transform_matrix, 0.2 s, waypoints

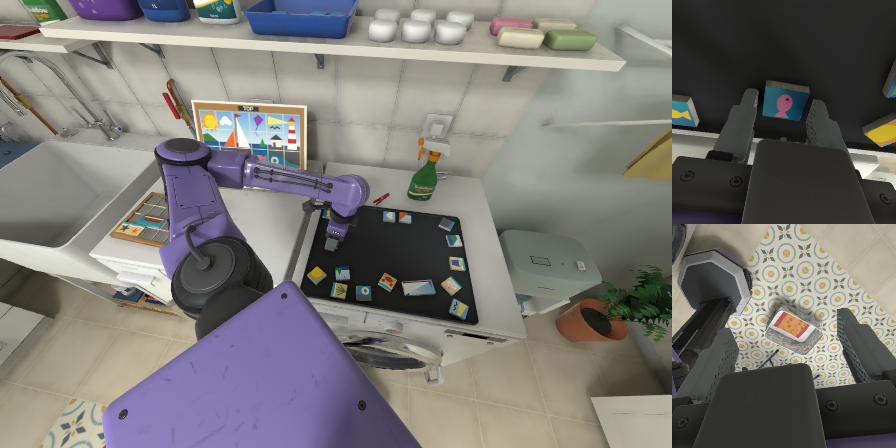R 258 -561 464, 0 0 -100, 0 -100 0, 94. L 341 366 25, -13 16 -98, -79 -61 0, 48. Base. Head 50 52. Camera 98 57 608, 39 47 -79, 77 -64 0
right matrix: 1.000 0.001 0.000 0.258 0.001 -1.000 -0.001 -0.561 0.000 0.001 -1.000 0.464; gripper: 0.094
left matrix: 0.596 -0.793 -0.126 0.341 -0.776 -0.609 0.164 0.366 -0.206 0.000 -0.978 0.025; gripper: 0.048
base: 0.000 0.000 0.000
head: 0.877 0.915

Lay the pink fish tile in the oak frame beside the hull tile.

right matrix: 1.000 0.001 0.000 0.257 0.001 -1.000 -0.001 -0.561 0.000 0.001 -1.000 0.464
left matrix: 0.592 -0.797 -0.118 0.341 -0.781 -0.604 0.161 0.366 -0.200 -0.003 -0.980 0.025; gripper: 0.026
base: 0.000 0.000 0.001
head: 0.875 0.915
